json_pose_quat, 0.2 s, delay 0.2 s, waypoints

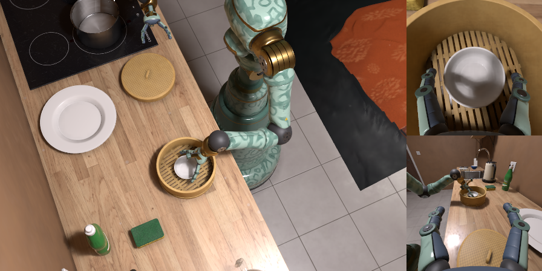R 339 -93 238, 17 98 -13, 98 -17 7, 78, tips 0 -46 97, 0 44 98. L 399 300 53, 63 -4 -78, -6 -100 0, 83, tips 0 54 94, 0 -54 94. Camera 595 822 1587, -17 -36 -92, -92 40 2
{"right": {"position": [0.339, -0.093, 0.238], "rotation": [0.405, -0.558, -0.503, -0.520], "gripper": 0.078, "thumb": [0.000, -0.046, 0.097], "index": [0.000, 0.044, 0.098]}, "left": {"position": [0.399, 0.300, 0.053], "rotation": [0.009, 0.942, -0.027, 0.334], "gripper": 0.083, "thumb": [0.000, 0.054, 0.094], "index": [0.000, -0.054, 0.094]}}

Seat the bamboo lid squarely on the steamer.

{"right": {"position": [0.355, -0.097, 0.190], "rotation": [0.332, -0.658, -0.502, -0.452], "gripper": 0.048, "thumb": [0.000, -0.032, 0.097], "index": [0.000, 0.026, 0.097]}, "left": {"position": [0.376, 0.325, 0.125], "rotation": [0.008, 0.941, -0.023, 0.336], "thumb": [0.000, 0.055, 0.094]}}
